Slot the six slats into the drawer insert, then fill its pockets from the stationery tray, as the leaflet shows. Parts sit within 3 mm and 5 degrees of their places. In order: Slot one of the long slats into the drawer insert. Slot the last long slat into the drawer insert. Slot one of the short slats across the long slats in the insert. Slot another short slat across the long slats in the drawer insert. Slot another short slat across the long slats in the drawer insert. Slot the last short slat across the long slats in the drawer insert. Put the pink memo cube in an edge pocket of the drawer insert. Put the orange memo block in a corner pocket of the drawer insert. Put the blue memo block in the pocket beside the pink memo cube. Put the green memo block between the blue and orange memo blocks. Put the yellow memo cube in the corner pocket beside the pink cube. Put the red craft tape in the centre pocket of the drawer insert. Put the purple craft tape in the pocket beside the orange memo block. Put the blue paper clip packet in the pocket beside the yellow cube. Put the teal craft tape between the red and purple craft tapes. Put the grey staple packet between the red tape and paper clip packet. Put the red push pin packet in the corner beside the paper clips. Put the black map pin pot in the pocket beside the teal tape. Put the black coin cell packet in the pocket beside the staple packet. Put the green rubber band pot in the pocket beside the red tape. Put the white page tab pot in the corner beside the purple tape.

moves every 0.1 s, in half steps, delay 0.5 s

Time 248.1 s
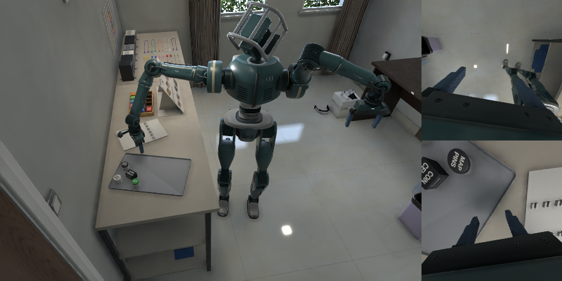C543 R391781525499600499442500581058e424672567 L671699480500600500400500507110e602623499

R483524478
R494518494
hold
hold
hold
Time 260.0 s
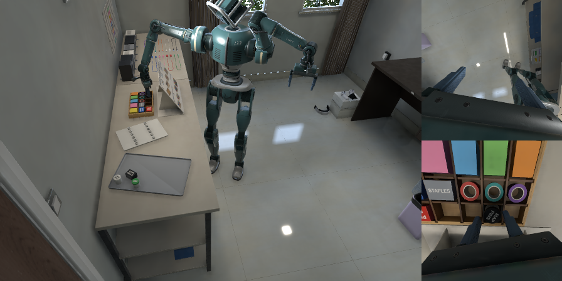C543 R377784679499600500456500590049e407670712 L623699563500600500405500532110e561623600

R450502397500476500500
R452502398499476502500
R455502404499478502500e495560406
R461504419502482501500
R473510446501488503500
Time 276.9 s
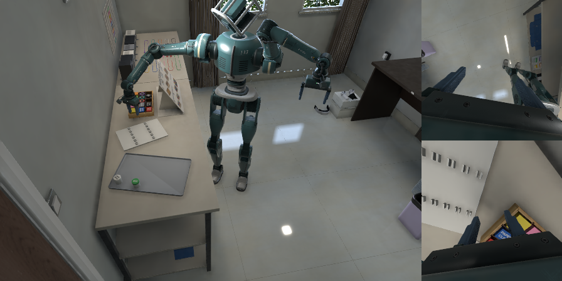C543 R365779610501600499409501540054e409691664 L630699531500600500405500532110e568623568

hold
hold
B503501501
B509504504
R501500498 B519508509
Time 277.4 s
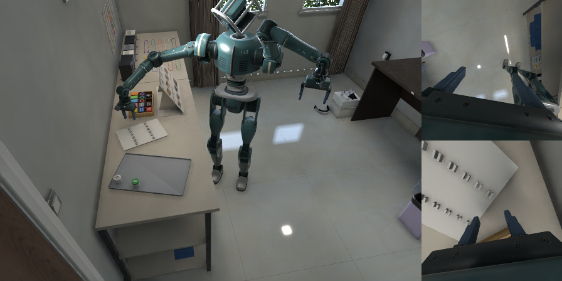C543 R361782601501600500402501520054e409698650 L630699531500600500405500532110e568623568

B529513513
B538517517
B545521520
B551523524
B555525526
B559527527
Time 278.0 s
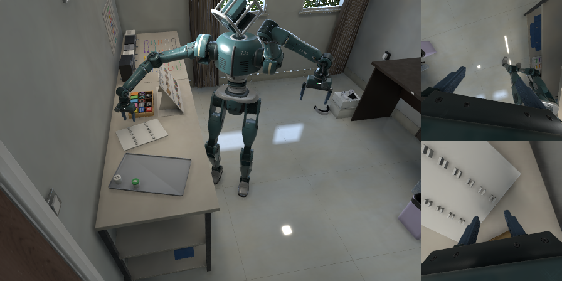C543 R362782594501600499402501519054e410698645 L632699529500600500405500531110e569623564

B559528527
B560528528
B557527527
B554525525
B550522523
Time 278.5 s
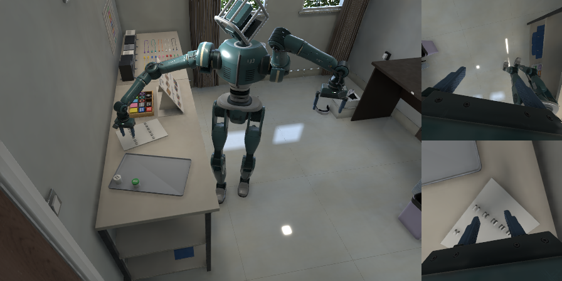C543 R370782552501600500401501511054e413698606 L644699508500600500403500523110e579623538

B544519520
B535516516
B526512512
R499498504499500501500 B518508508
B508504504
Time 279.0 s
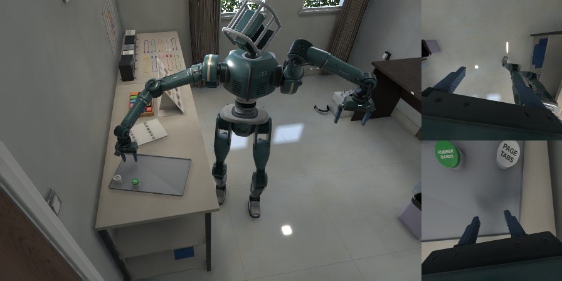C543 R385782499501600500400501501054e423698558 L663699484500600500401500513110e594623508

R499502501
hold
hold
hold
hold
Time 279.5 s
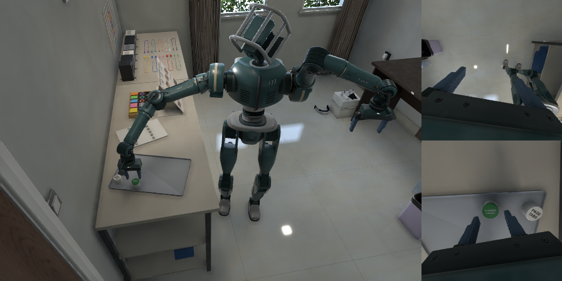C543 R396781471500600500400500495054e430698532 L674699471499600500400499507110e604623491

hold
hold
hold
hold
hold
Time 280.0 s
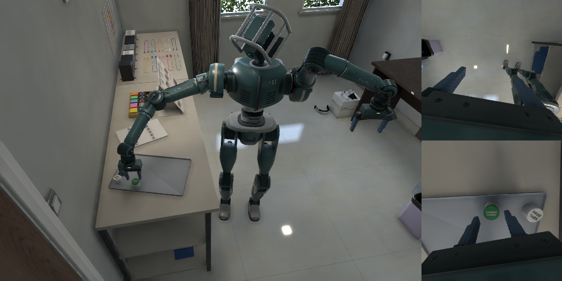C543 R396782471500600500400500495054e430698531 L674699471500600500400500507110e604623491

hold
hold
R500520503
R500538506
R501540504
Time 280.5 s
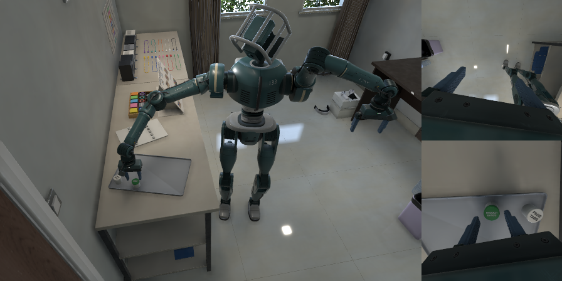C543 R396782470500600500400500495054e430698531 L674699471500600500400500507110e604623491

R501530501
R500516500
hold
hold
R500500500500500500460
R500500500500500500460
